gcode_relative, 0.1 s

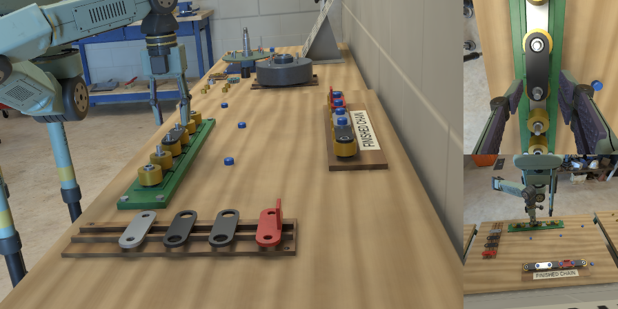R 516 -34 101, 0 0 -100, 99 11 0, 47. Base. Camera 933 -1031 380, -26 90 -33, 96 25 -9

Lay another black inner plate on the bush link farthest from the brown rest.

G91 G1 X12.3 Y-20.0 Z0.6
